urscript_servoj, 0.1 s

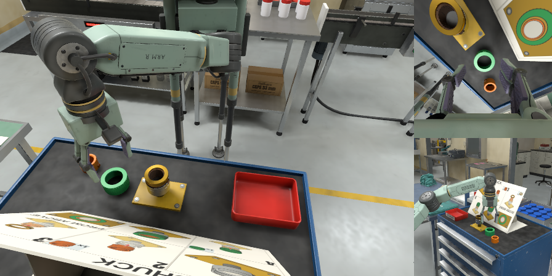R joints -8 118 86 57 67 108 -94, 766 -250 94, 0 -1 -100, 64 -77 0, 70. Torso joints 584. Base. Camera 1113 -79 504, -70 7 -71, 8 100 2
servoj([-0.1359, 2.0670, 1.4988, 1.0035, 1.1692, 1.8806, -1.6411])
rq_move(106)
set_torso([0.584])
set_base([0.000, 0.000, 0.0000])

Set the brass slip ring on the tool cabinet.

servoj([-0.1637, 2.0756, 1.4628, 0.9593, 1.2000, 1.9316, -1.2553])
set_base([0.000, 0.000, 0.0001])
